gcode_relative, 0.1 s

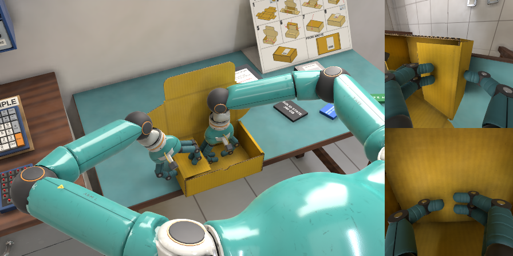R 530 -34 -1, 0 1 -100, -1 100 1, 14, tips 0 -16 126, 12 15 127, -12 15 127. L 478 94 66, -1 -48 -88, 0 88 -48, 49, tips 0 34 130, 12 -32 131, -12 -31 130. Base. Camera -260 326 952, 69 -24 -69, -37 -93 -4

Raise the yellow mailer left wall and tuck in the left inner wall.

T1 G91 G1 X0.0 Y0.0 Z0.0 A0.0 B0.0 C0.0 S20.2
T2 G91 G1 X0.0 Y0.2 Z-5.3 A5.3 B0.2 C0.0 S48.2
